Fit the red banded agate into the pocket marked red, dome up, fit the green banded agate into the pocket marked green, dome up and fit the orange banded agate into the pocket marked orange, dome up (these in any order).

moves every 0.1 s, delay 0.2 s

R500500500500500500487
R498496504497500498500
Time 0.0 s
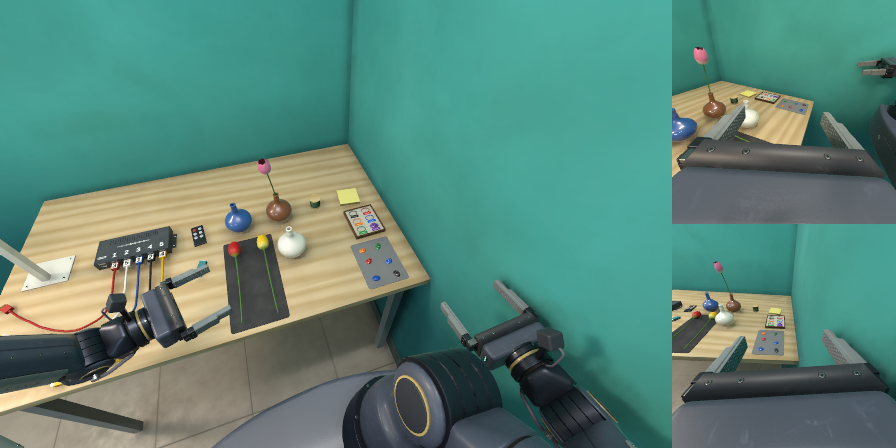C549 R567634319471520594594487532110e569573205 L437639327580510559560500420110e385561263

R494490511494500496475
R490487519490501494500
R487487525487502493500
R484488529485502492487
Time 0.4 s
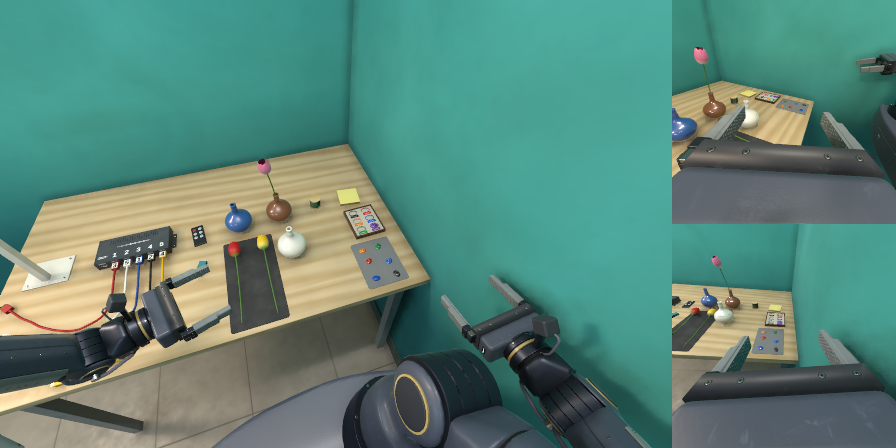C549 R564631324473529592593485533085e567565210 L437639327580509559560500420110e385561263

R482492534484503492500
R481498539484505492487
R480505543484506492500
R481511542484507493488e526476574
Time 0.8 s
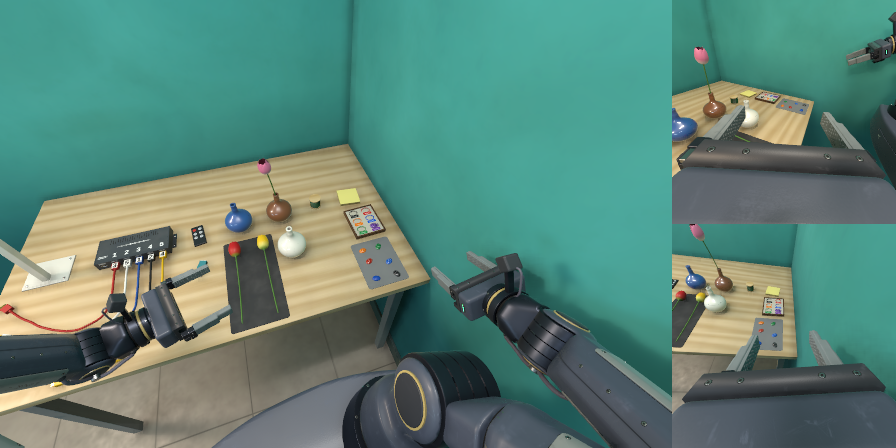C549 R557628338481553582593482533059e568550227 L437639327580509559560500420110e385561263

R481516542485508494500e516476586
R482520542486509495487
R483525542488510496500
R484530541489511496493 L500499499
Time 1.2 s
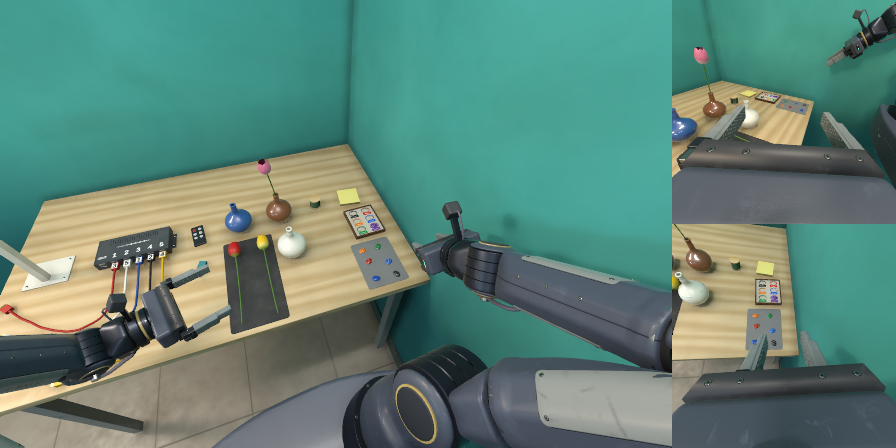C549 R549635355495572569594481527034e573540261 L437639327580510559560500420110e385561263

R485532539491511497500
R485535538493512499500
R486538536495512502500
R487540534498512503500
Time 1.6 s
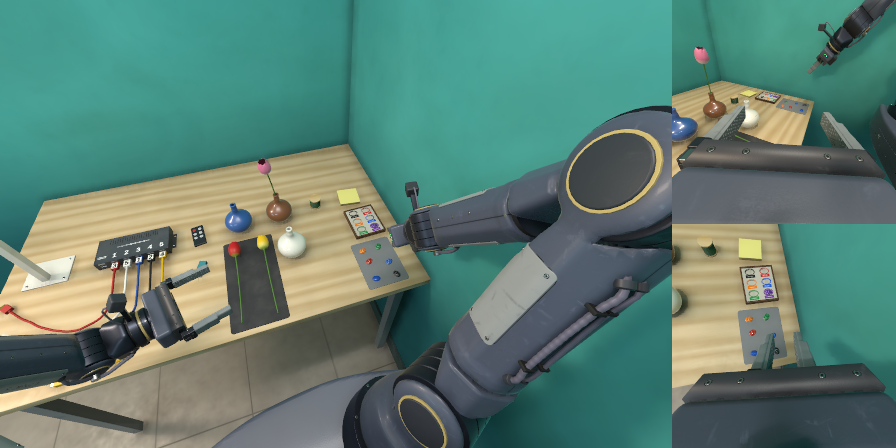C549 R543650372508581558597480514027e551536297 L437639327580510559560500420110e385561263

R488542533501513505500
R489544531503513506500
R491547529506512508500
R492545524509511509500
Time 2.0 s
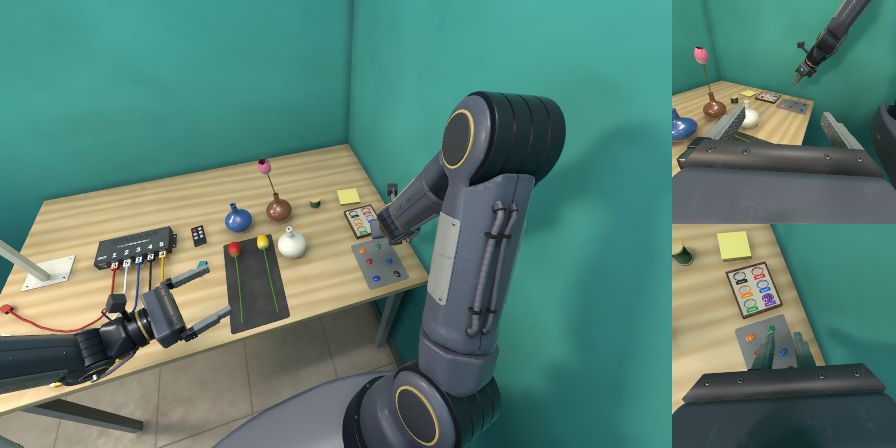C549 R538668386514582555599486496027e541548322 L437639327580510559560500420110e385561262

R495534516509508509500
R497522508507505507500
R500511503505503504500
hold
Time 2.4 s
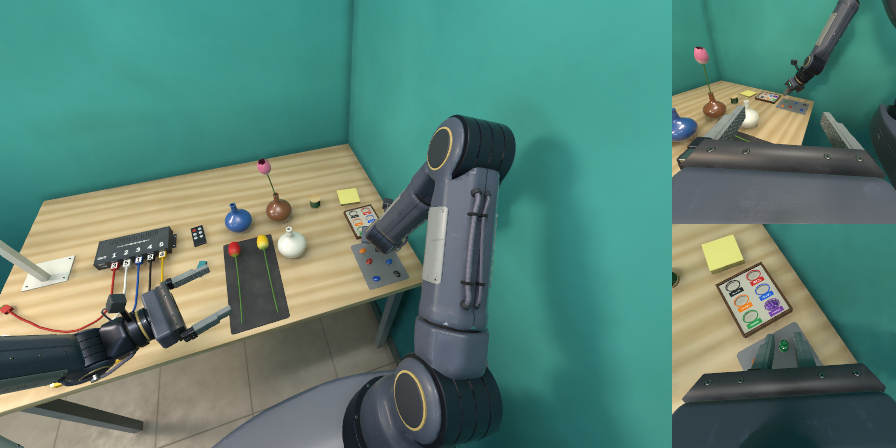C549 R535683393512578562599498483027e548564337 L437639327580510559560500420110e385561262

R501500500
hold
hold
hold
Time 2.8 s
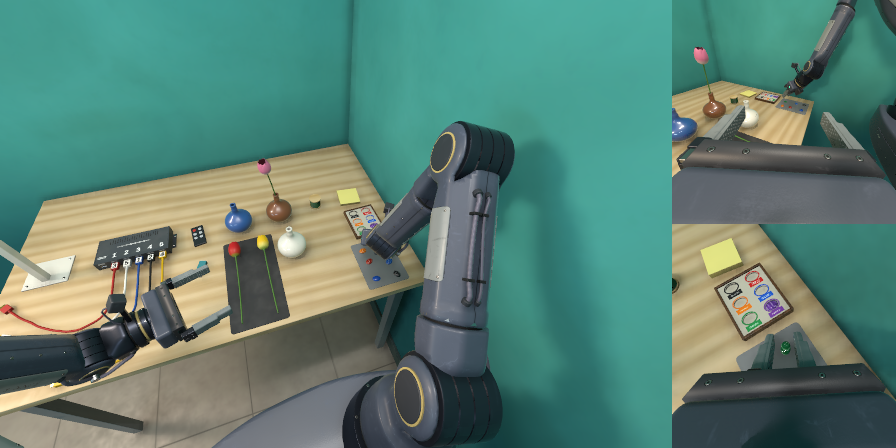C549 R535684393512576563598500482027e549566338 L437639327580510559560500420110e385561262

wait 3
R500499498
hold
hold
R500500499500501500500
R500505499500504500500
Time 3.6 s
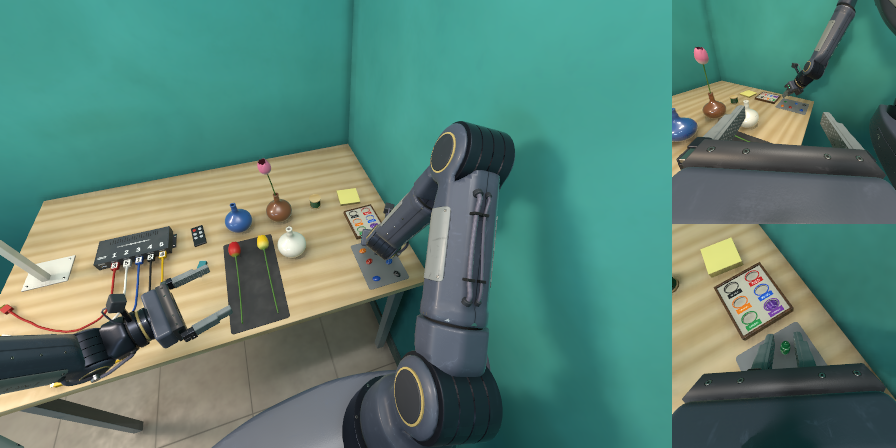C549 R535684393512576563598500482027e549566338 L437639327580510559560500420110e385561262

R500511499500507500500
R501515498500509500500
R501516498500510500494
R501513498500508500500
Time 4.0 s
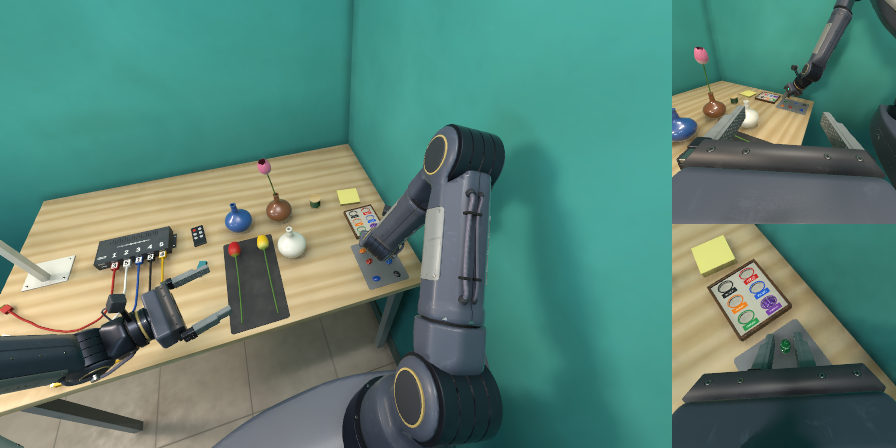C549 R536689393517577562596500474027e547569341 L437639327580510559560500420110e385561262

R500508499500505500500
R501503499
hold
hold
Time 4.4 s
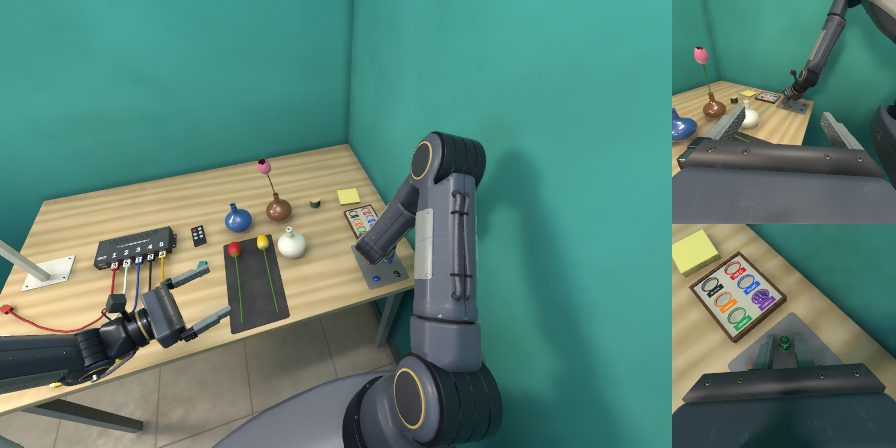C549 R535692393522577560594500466021e544573343 L438639327580510559560500420110e385561262

R501501499500501500497
hold
R502501499500500500500
hold
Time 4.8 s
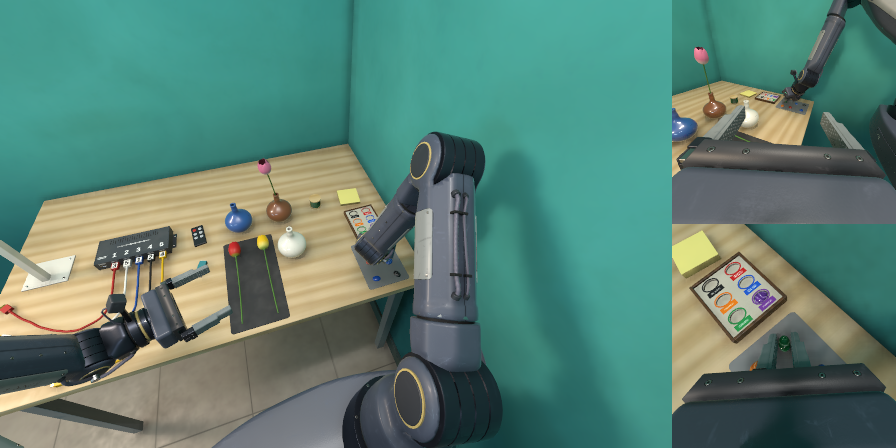C549 R535692393523576560594500465019e544573344 L438639327580509559560500420110e385561263

R502501499500500500496
hold
R501501499
hold
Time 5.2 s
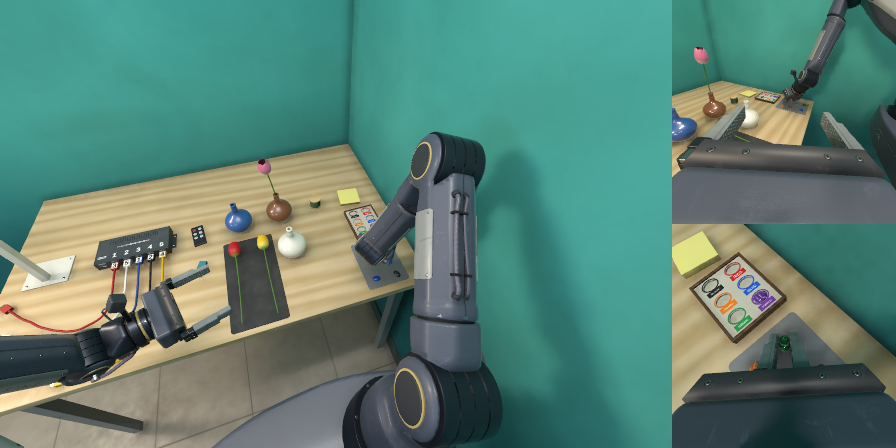C549 R536692393522576561594500465017e544573344 L437639327580509559560500420110e385561263

R501501499499500500497
hold
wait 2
R501495499
R501488499500501500500
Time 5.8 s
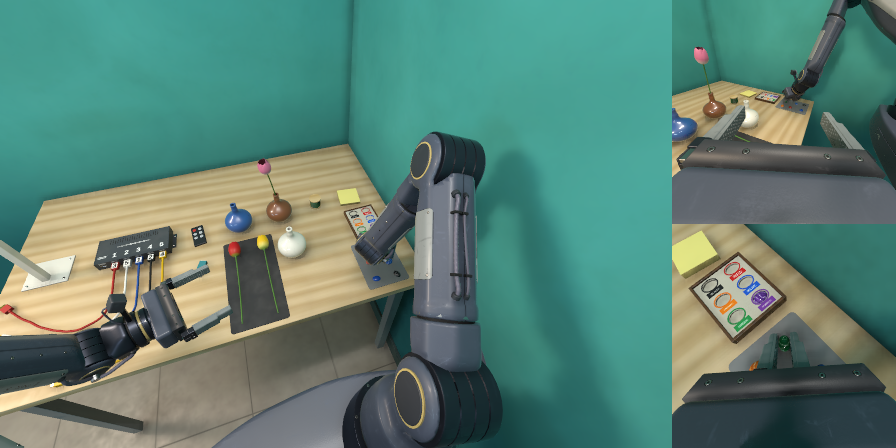C549 R536692393522577560594500465017e544573343 L437639327580510559560500420110e385561263

R500483501500506500500
R498482503500513500500
R494483508501517500500
R491486511500519500500
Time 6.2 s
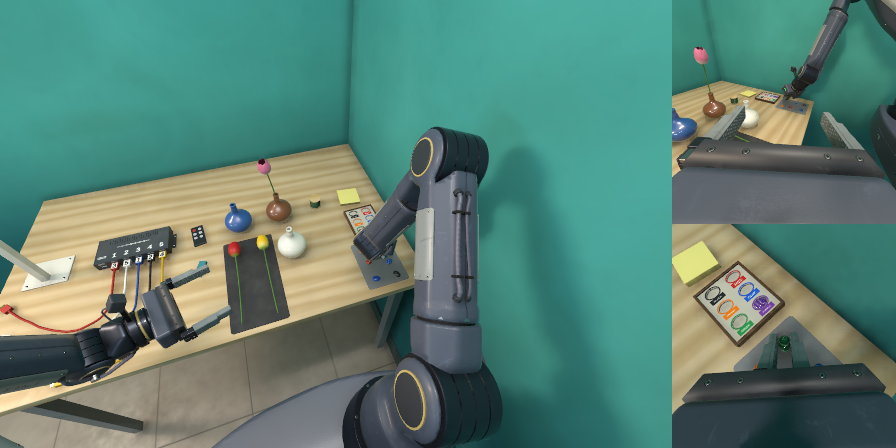C549 R535687393528577558590500457017e541568341 L437639327580510559560500420110e385561262

R489491512500520500500
R488493513500520500500
R488497513500519500500
R487498514500519500500
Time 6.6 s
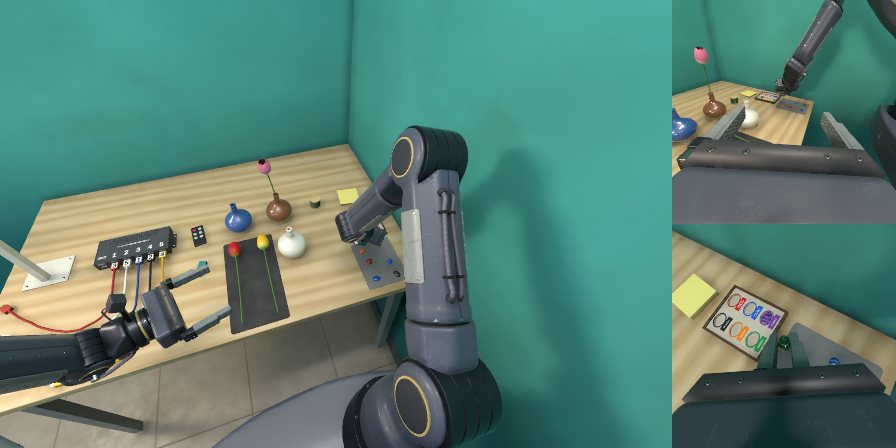C549 R531683399543576548575500433017e533569341 L438639327580510559560500420110e385561262

R487501513500520500500
R487503512500520500500
R488507511500519500500
R489509510501518500500
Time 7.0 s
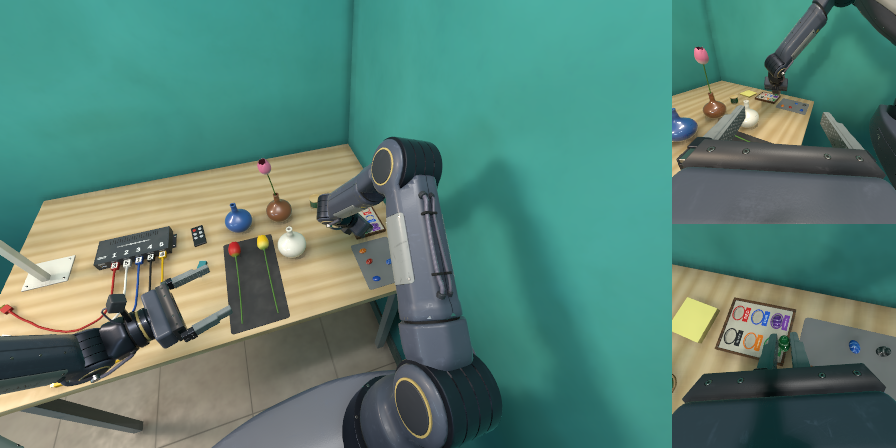C549 R526683404555577534553500415017e527578346 L438639327580510559560500420110e385561262

R493510507501515500500
R497509503500511500500
R500505500500506500500
hold
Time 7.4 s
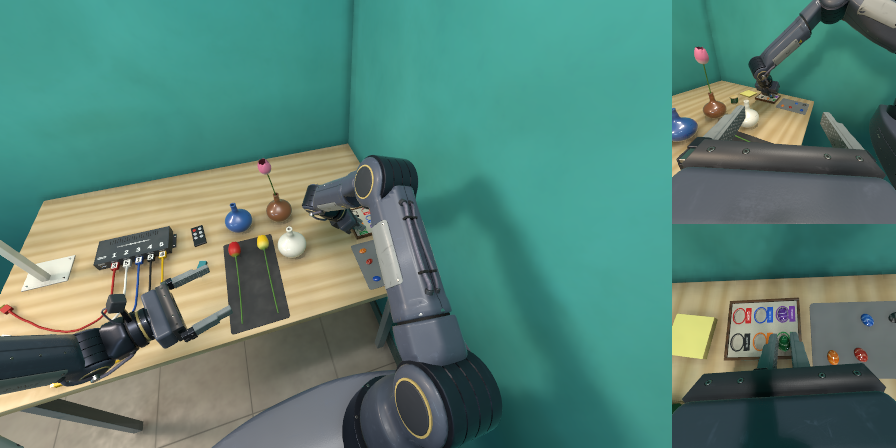C549 R522687408561576521533500405017e522589349 L438639327580510559560500420110e385561262

hold
R500499500
hold
hold
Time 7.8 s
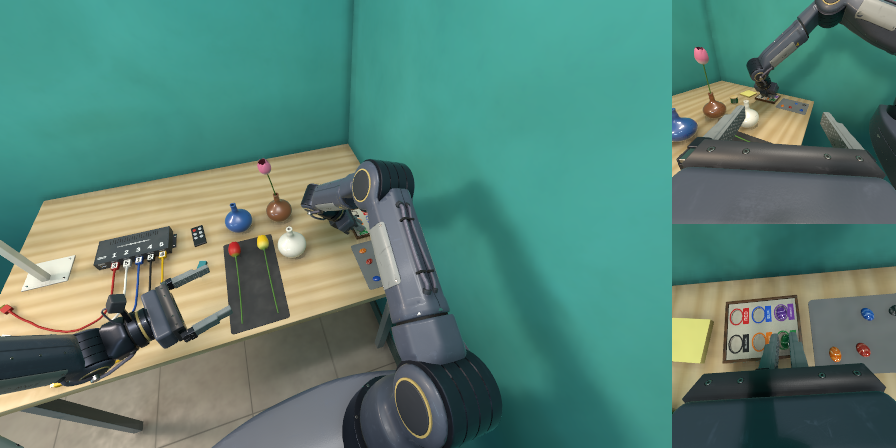C549 R522688408562576520531500405014e521590349 L438639327580510559560500420110e385561262

R502498499500499500510
R504498500
R505498500
R504499500
